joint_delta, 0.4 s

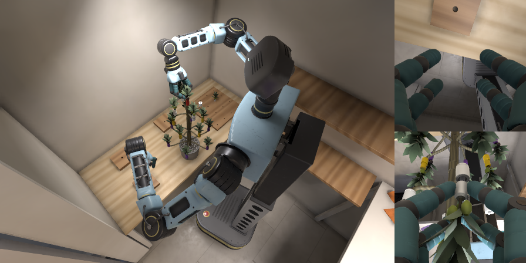R joints 108 30 -100 89 130 -95 169, 411 -73 466, -40 15 -91, -34 -94 0, 8, tips 18 -11 131, 19 13 131, -19 7 129, -19 -6 129. L joints 30 48 -40 110 56 -100 132, 431 245 244, 0 0 -100, 0 -100 0, 39, tips 19 28 131, 19 -28 131, -19 -28 131, -19 28 131. Torso joints 816. Base. Camera 16 495 1201, 27 -49 -83, -87 -50 1

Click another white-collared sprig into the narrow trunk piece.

R495503498508496507502492t500507497i503487494m500495498r500505498 L499501500501500500500501t500500500i500500501m500500501r500500500 B500500500
